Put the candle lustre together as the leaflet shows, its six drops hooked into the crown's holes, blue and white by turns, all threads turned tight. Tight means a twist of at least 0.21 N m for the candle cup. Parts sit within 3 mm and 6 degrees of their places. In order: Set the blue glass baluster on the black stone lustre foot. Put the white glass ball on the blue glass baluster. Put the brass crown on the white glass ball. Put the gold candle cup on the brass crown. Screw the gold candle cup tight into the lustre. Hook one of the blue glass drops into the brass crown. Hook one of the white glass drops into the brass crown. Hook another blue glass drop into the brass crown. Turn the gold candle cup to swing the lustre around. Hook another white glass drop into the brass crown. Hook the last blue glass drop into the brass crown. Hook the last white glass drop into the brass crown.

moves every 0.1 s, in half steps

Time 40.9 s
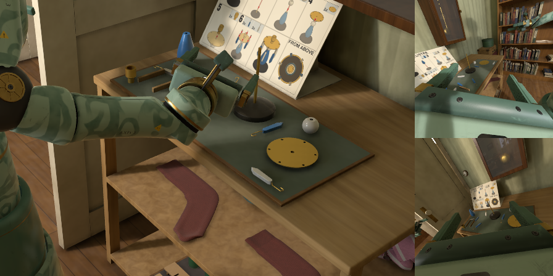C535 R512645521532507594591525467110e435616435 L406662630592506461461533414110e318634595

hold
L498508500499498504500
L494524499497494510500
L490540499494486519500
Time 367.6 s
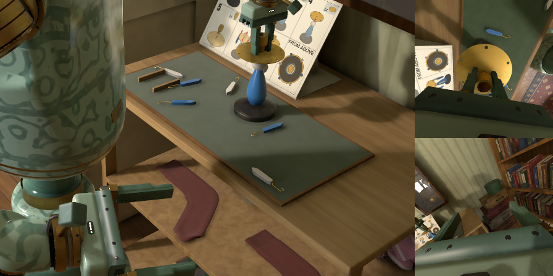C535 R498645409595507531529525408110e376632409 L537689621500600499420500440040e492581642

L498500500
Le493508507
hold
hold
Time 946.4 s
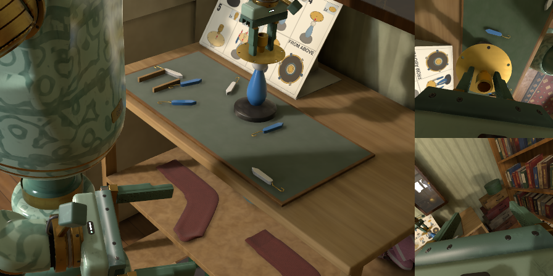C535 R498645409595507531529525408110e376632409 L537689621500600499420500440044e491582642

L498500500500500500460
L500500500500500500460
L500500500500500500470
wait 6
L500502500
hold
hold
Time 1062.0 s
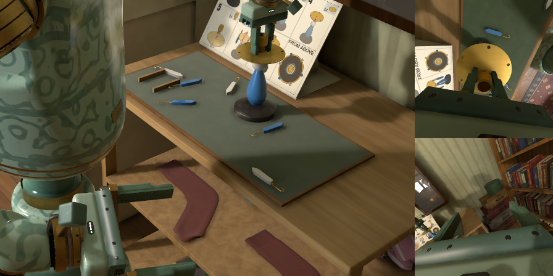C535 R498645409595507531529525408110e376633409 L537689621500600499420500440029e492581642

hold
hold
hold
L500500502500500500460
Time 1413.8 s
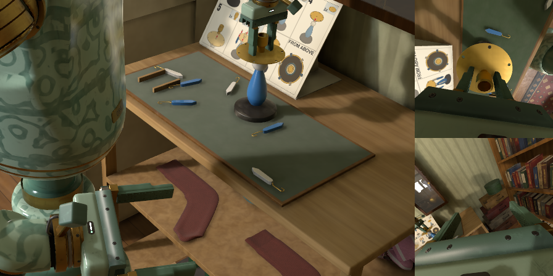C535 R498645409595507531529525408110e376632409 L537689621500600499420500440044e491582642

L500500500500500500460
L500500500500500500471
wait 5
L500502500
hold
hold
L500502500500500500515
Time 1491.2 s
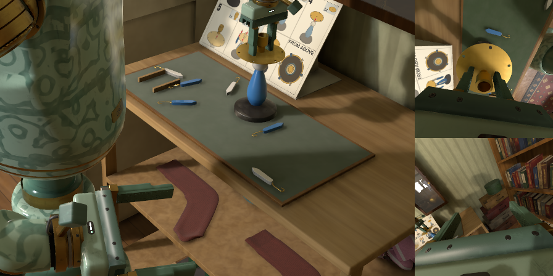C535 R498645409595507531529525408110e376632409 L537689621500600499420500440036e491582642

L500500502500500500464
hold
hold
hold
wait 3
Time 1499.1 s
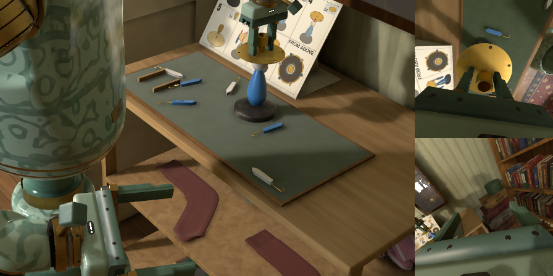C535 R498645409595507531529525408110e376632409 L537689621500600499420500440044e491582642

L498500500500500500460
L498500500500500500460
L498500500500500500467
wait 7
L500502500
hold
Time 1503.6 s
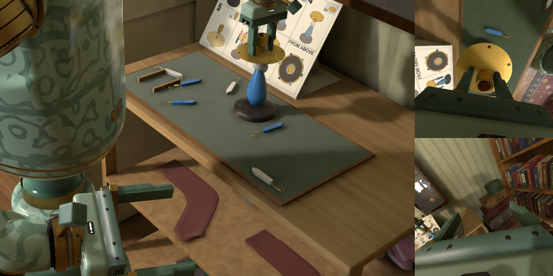C535 R498645409595507531529525408110e376632409 L537689622500600499420500440044e491582643

hold
hold
hold
L500500500500500500460
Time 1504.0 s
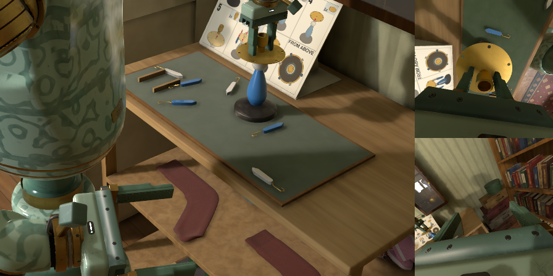C535 R498645409595507531529525408110e376632409 L537689622500600499420499440044e491582642

L500500500500500500460
L500500500500500500461
L500500500
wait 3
L500502500
hold
hold
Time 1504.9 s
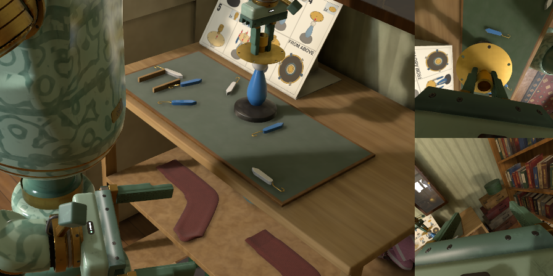C535 R498645409595507531529525408110e376632409 L537689621500600499420500440029e491582642

L500502500500500500515
hold
L500500500
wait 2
L498500500500500500460
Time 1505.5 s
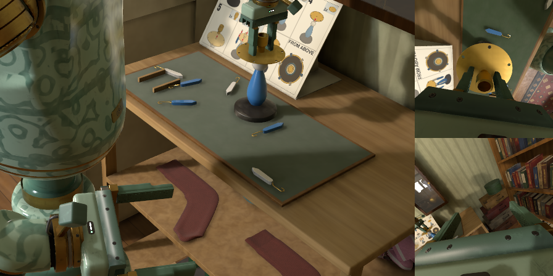C535 R498645409595507531529525408110e376632409 L537689621500600499420500440044e491582642

L498500500500500500460
L500500500500500500460
L500500500500500500490
L500500500500500500490
L500500500500500500490
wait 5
L500502500
hold
hold
L500502500500500500515
hold
L500500500
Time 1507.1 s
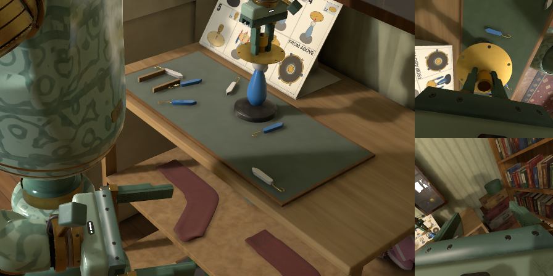C535 R498645409595507531529525408110e376632409 L537689621500600499420500440029e491582642

hold
hold
hold
L500500500500500500460
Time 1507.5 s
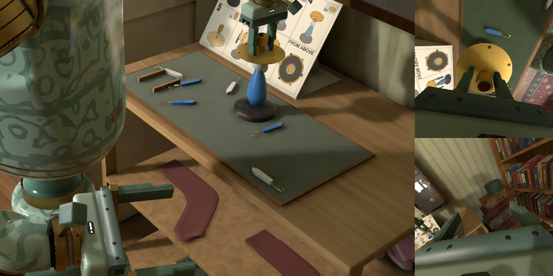C535 R498645409595507531529525408110e376632409 L537689621500600499420500440044e491582642

L500500500500500500460
L500500500500500500461
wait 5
L500502500
hold
hold
L498502500498500500515
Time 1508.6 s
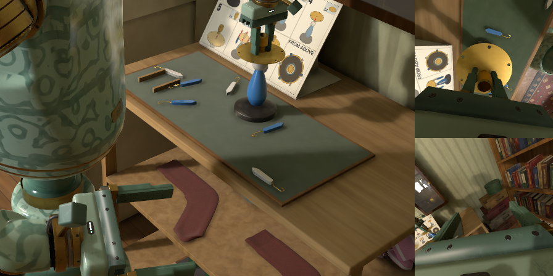C535 R498645409595507531529525408110e376632409 L537689621500600499420500440029e492582642

hold
L500500502
hold
L500500500
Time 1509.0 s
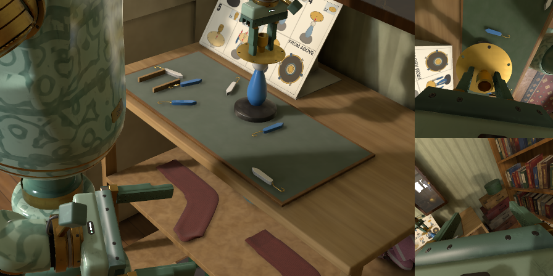C535 R498645409595507531529525408110e376632409 L537689622500600499420499440044e491582642

hold
L498500500500500500460
L500500500500500500460
L500500500500500500470
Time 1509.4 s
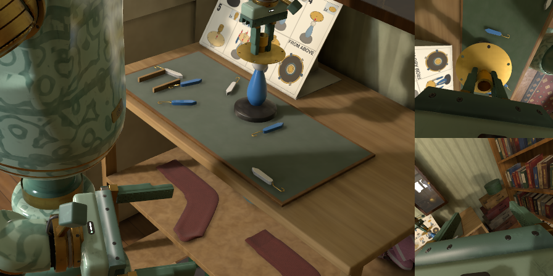C535 R498645409595507531529525408110e376632409 L537689621500600499420499440029e491582642

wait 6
L500502500
hold
hold
L500500500500500500515
hold
hold
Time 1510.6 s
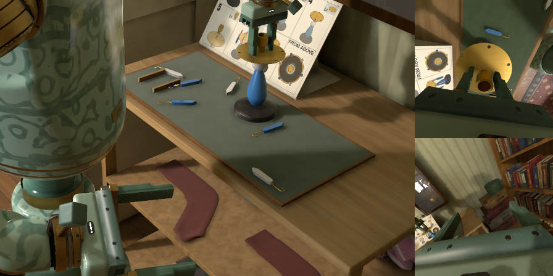C535 R498645409595507531529525408110e376632409 L537689621500600499420499440044e491582642

hold
L500500500500500500460
L500500500500500500460
L498500500500500500468
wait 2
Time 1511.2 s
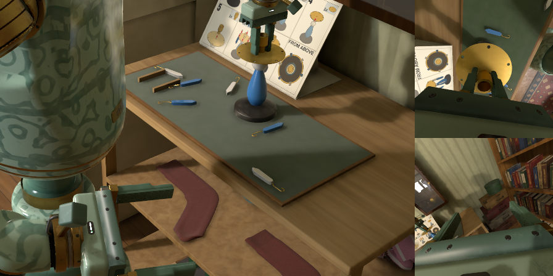C535 R498645409595507531529525408110e376632409 L537689621500600499420500440029e491582642

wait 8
L500502500500500500515
L500500500
hold
hold
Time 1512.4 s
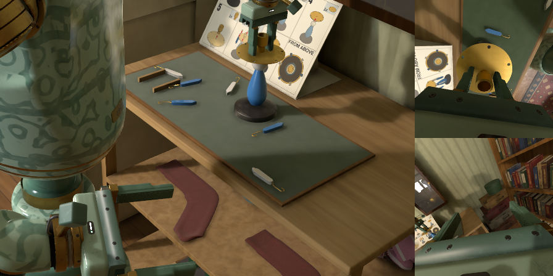C535 R498645409595507531529525408110e376632409 L537689621500600499420500440044e491582642

L500500500500500500460
L500500500500500500460
L500500500500500500460
L500500500500500500490
L500500500500500500490
L500500500500500500490
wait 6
L500502500
hold
hold
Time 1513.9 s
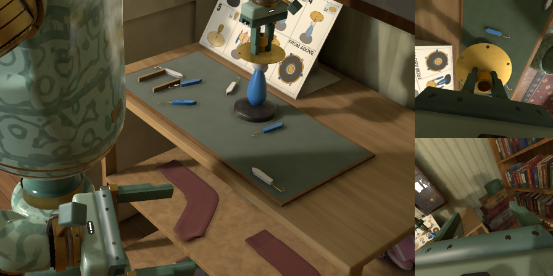C535 R498645409595507531529525408110e376632409 L537689621500600499420500440029e491582642

L500502500500500500515
hold
L500500500
hold
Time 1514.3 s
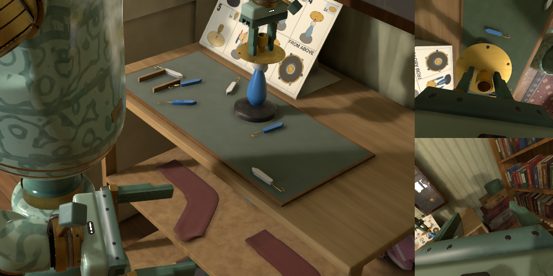C535 R498645409595507531529525408110e376632409 L537689621500600499420500440044e491582642

L498500500500500500460
L498500500500500500460
L500500500500500500465
hold
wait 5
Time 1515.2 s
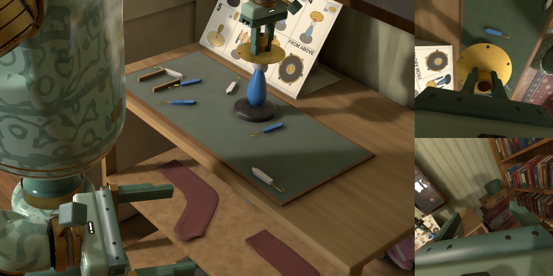C535 R498645409595507531529525408110e376632409 L537689621500600499420500440029e491582642

L500500500500500500515
hold
hold
hold
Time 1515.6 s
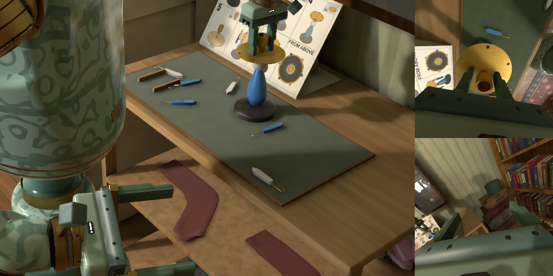C535 R498645409595507531529525408110e376632409 L537689621500600499420500440044e491582642

L498500500500500500460
L498500500500500500460
L500500500500500500471
hold
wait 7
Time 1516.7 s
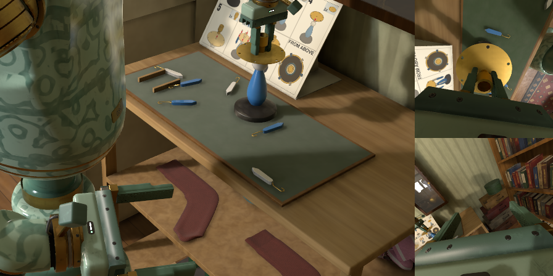C535 R498645409595507531529525408110e376632409 L537689621500600499420500440029e491582642

L500500500500500500515
hold
hold
hold
L498500500500500500460
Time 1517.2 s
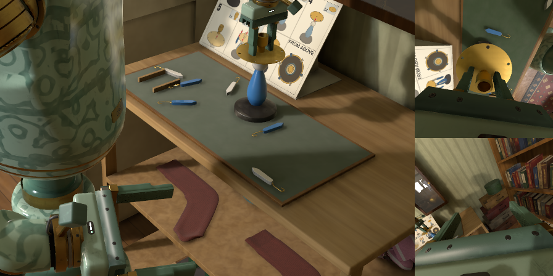C535 R498645409595507531529525408110e376632409 L537689621500600499420500440044e492582642

L498500500500500500460
L500500500500500500461
hold
hold
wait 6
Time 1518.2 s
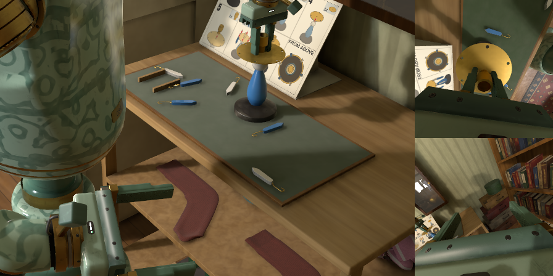C535 R498645409595507531529525408110e376632409 L537689621500600499420500440029e492582642

L500500500500500500515
hold
hold
hold
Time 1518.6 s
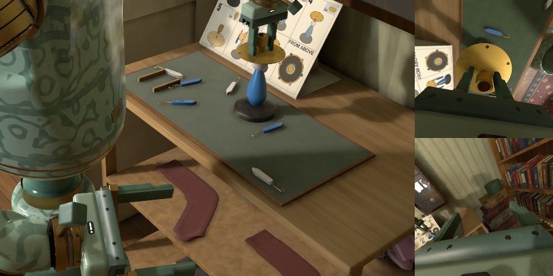C535 R498645409595507531529525408110e376632409 L537689621500600499420500440044e492582642

L498500500500500500460
L498500500500500500460
L500500500500500500471
hold
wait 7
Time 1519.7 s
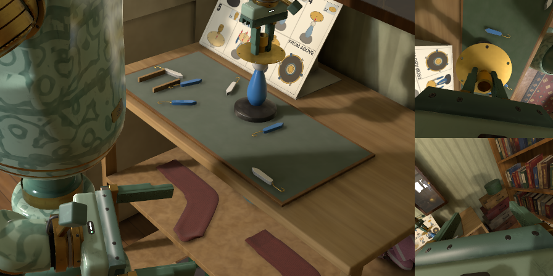C535 R498645409595507531529525408110e376632409 L537689621500600499420500440029e492581642

L500500500500500498515
hold
hold
hold
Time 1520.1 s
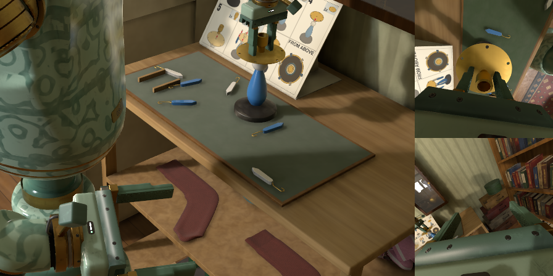C535 R498645409595507531529525408110e376632409 L537689621501600499420500440044e491582642

L498500500500500500460
L498500500500500500460
L500500502500500500470
hold
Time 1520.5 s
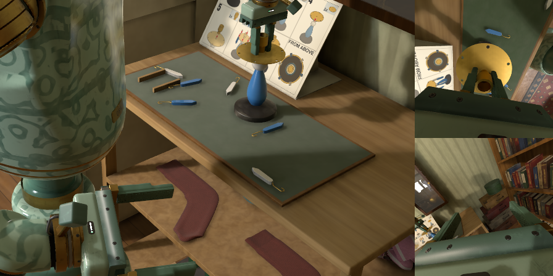C535 R498645409595507531529525408110e376632409 L537689621500600499420500440029e491582642

L500500500500500500500
hold
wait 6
L498500500500500500515
hold
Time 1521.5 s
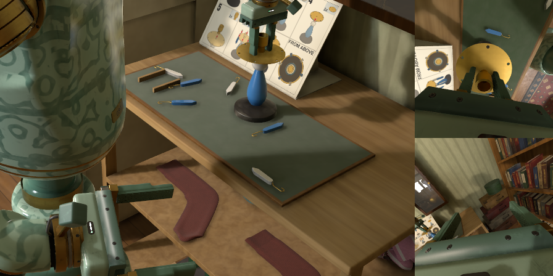C535 R498645409595507531529525408110e376632409 L537689621500600499420500440044e491582642

hold
hold
L500500500500500500460
L500500500500500500460
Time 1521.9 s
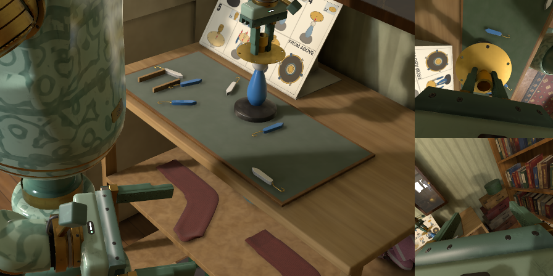C535 R498645409595507531529525408110e376632409 L537689621500600499420500440029e491582642

L500500502500500500470
hold
L500500500
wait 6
L500502500
hold
hold
L500502500500500500515
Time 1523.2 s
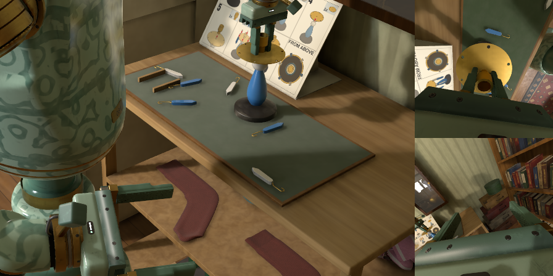C535 R498645409595507531529525408110e376632409 L537689621500600499420500440029e491582642

hold
L500500500
hold
hold
L500500500500500500460
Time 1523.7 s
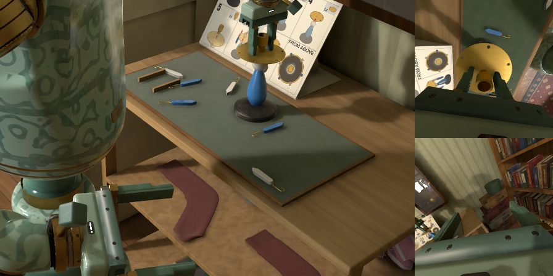C535 R498645409595507531529525408110e376632409 L537689621500600499420500440044e491582642

L500500500500500500460
L500500500500500500471
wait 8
L498502500500500500515
L498500500
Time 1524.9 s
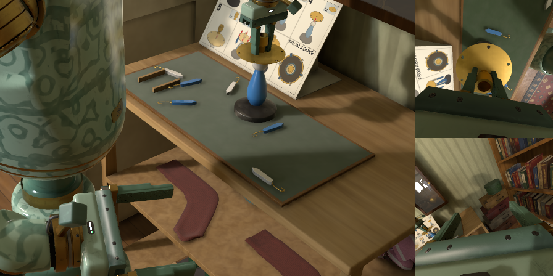C535 R498645409595507531529525408110e376632409 L537689621500600499420500440037e491582642

hold
L500500502
L500500502500500500460
L500500500500500500460
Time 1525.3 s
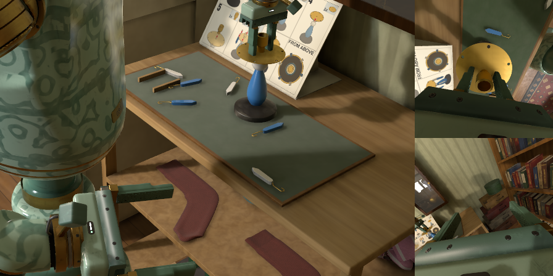C535 R498645409595507531529525408110e376632409 L537689622500600499420500440030e491582642

L500500500500500500471
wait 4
L500502500
hold
hold
L500502500500500500515
L500500500
hold
hold
hold
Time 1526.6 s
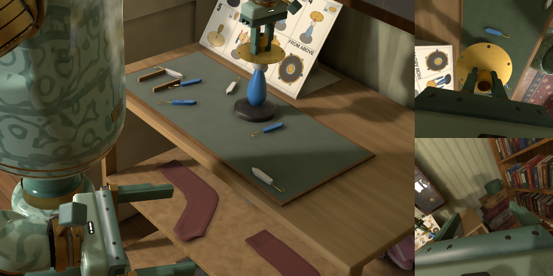C535 R498645409595507531529525408110e376632409 L537689622500600499420500440038e491582642

hold
L500500500500500500460
L500500500500500500460
L500500500500500500460
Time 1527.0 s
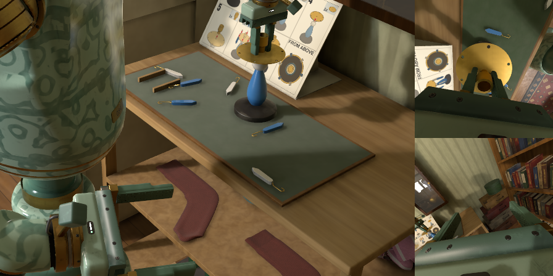C535 R498645409595507531529525408110e376632409 L537689621500600499420500440029e491582642

L500500500500500500490
L500500500500500500490
L500500500500500500490
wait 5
L500502500
hold
hold
L500502500500500500515
hold
hold
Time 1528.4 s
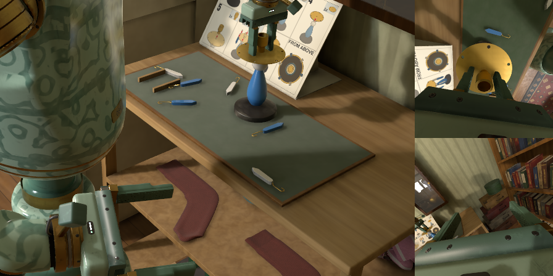C535 R498645409595507531529525408110e376632409 L537689621500600499420500440044e492581642

hold
L500500500500500500460
L500500500500500500460
L498500500500500500460
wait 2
